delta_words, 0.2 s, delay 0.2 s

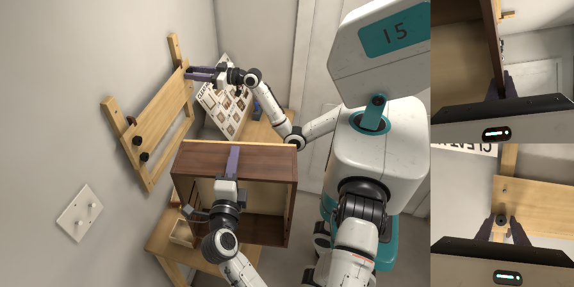R -166 567 983, -94 0 34, -34 -2 -94, 44. L -7 546 503, 18 0 98, 0 -100 0, 12. Base. Camera 1040, -8 70 71, 99 11 0

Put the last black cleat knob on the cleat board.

R right 10 up 1 near 1 tipaway 0 L right 2 up 4 tipaway 1 close 12 B500500500
